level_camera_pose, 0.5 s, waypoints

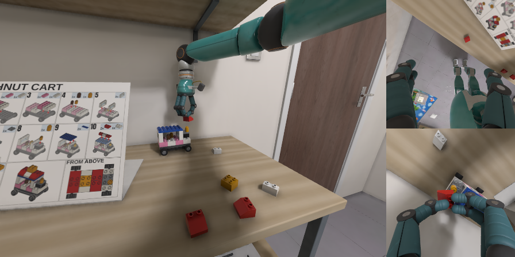R -26 98 545, 1 100 -3, -55 -2 -84, 3, tips 0 -11 129, 12 9 131, -12 9 130. L -405 -104 -7, 0 100 0, 69 0 72, 126, tips 0 75 145, 12 -74 147, -12 -74 147. Base. Head -46 15. Camera 238, 0 27 96, 100 0 0
R493525386501600497445498416003t500500500i500500500m500500500 L399474248500600500569500572126t500500500i500500500m500500500 B500500500 E500500

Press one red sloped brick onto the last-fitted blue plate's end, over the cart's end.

R477522381500600497509496400000t500502498i500498499m500499499
